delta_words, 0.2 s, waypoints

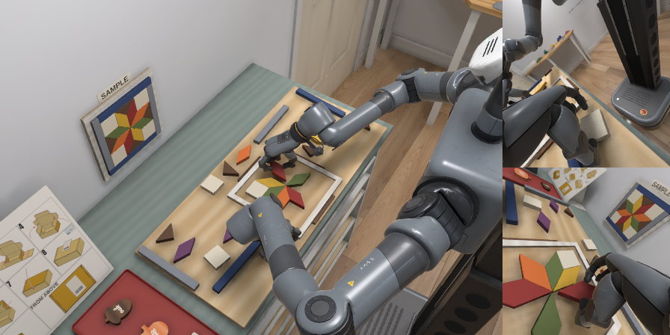R 86 1121 918, 0 100 0, -100 0 -3, 17, tips 17 22 108, 26 67 110, 6 45 63, -14 42 57. L 82 1136 653, -1 100 0, -76 0 -65, 36, tips 17 -10 114, 27 -82 115, 6 -44 75, -13 -40 67. Camera 1181, 1 77 63, 100 -1 0

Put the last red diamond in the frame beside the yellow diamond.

R left 1 down 2 near 2 tipaway 0 close 15t500503498i499492496m500500500r500499501 L right 0 close 1t500500499i500500500m500500500r500500500
